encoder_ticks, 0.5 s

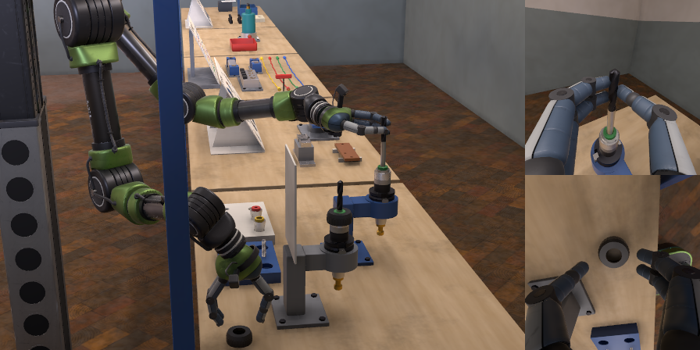R joints 62 4 100 31 -78 129, 342 -593 858, 0 0 -100, -98 17 0, 64, tips 0 -41 145, 12 40 146, -12 40 147. L joints -29 35 65 74 -49 21, 743 -251 1125, 82 -57 -10, -57 -82 -2, 6, tips 0 13 145, 12 -10 145, -12 -10 146. Torso joints 667. Base. Camera 152 -1965 1640, 16 93 -33, 98 -18 -1
2755,2096,3182,2404,1155,3511,64,0,-41,145,12,40,146,-12,40,147,1721,2451,2786,2888,1495,2285,6,0,13,145,12,-10,145,-12,-10,146,667,0,0,2048

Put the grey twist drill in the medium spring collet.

2755,2095,3182,2404,1155,3511,64,0,-41,145,12,40,146,-12,40,147,1721,2452,2693,2970,1516,2164,0,0,1,140,12,-2,142,-12,0,142,667,0,0,2048
